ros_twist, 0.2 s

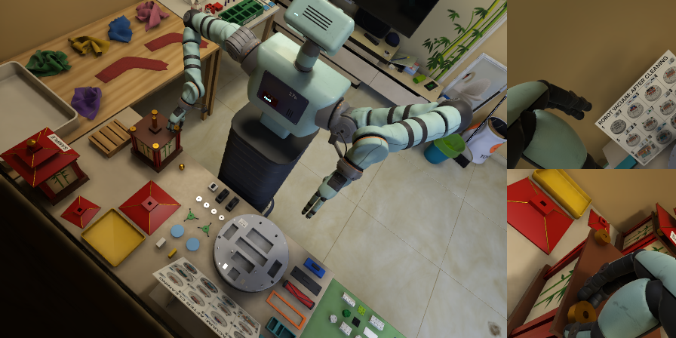R 223 -347 195, 0 0 -100, 99 -15 0, 25, tips 13 19 105, 20 56 105, 6 57 105. L 364 293 640, 1 0 -100, -100 -1 -1, 81, tips 13 10 103, 18 -89 104, 3 -90 105. Base. Camera 816 234 1320, -51 -15 -85, -59 78 22

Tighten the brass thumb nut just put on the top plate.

right_twist: {linear: {x: -0.001, y: 0.000, z: -0.003}, angular: {x: -0.02, y: -0.01, z: 1.87}}
right_gripper: {position: 0.034}
right_thumb: {thumb_x: 0.001, thumb_y: -0.025, thumb_z: -0.005}
right_index: {index_x: 0.000, index_y: 0.023, index_z: 0.000}
right_middle: {middle_x: 0.000, middle_y: 0.023, middle_z: 0.000}
left_twist: {linear: {x: 0.000, y: -0.003, z: 0.001}, angular: {x: 0.00, y: 0.00, z: 0.00}}
left_gripper: {position: 0.081}
left_thumb: {thumb_x: 0.000, thumb_y: 0.000, thumb_z: 0.000}
left_index: {index_x: 0.000, index_y: 0.000, index_z: 0.000}
left_middle: {middle_x: 0.000, middle_y: 0.000, middle_z: 0.000}
cmd_vel: {linear: {x: 0.000, y: 0.000}, angular: {z: 0.00}}
